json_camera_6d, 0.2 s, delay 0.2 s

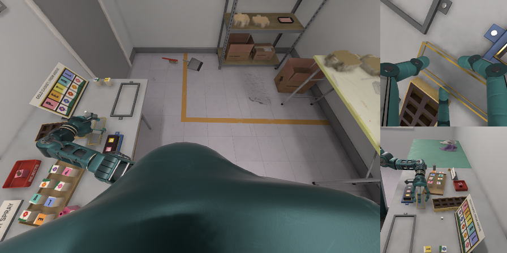R -513 -2 702, 0 -2 100, 1 100 2, 59, tips 0 -35 153, 30 17 153, -38 22 153. Base. Camera 678, 0 -45 -89
{"arm": {"position": [-0.513, -0.002, 0.702], "rotation": [1.000, -0.006, 0.000, 0.006, 1.000, 0.020], "gripper": 0.059, "thumb": [0.000, -0.035, 0.153], "index": [0.030, 0.017, 0.153], "middle": [-0.038, 0.022, 0.153]}, "base": [0.000, 0.000, 0.000]}

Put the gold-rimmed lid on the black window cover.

{"arm": {"position": [-0.462, 0.041, 0.648], "rotation": [0.999, -0.022, -0.045, 0.022, 1.000, -0.003], "gripper": 0.045, "thumb": [0.000, -0.035, 0.153], "index": [0.025, 0.015, 0.152], "middle": [-0.035, 0.020, 0.152]}, "base": [0.000, 0.000, 0.000]}
